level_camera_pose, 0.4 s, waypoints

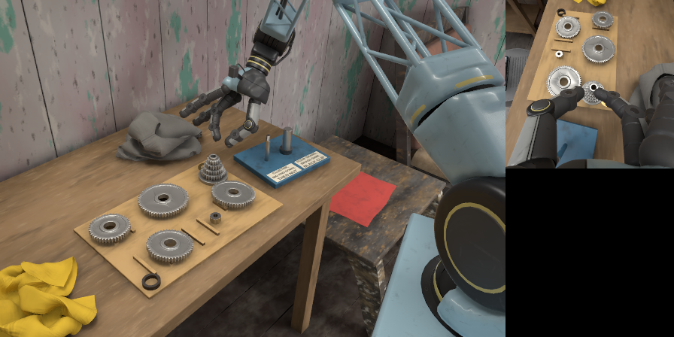R -42 598 1001, -41 74 -53, -79 1 61, 16, tips 0 -21 176, 30 119 161, 0 18 178, -30 118 163. Camera 1483, 3 57 82, 100 -5 0
R489649500459574447421501561016t500500500i500500500m500500500r500500500

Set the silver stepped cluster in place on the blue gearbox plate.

R490650500458575449423501564031t500492500i500505495m500509500r500508494
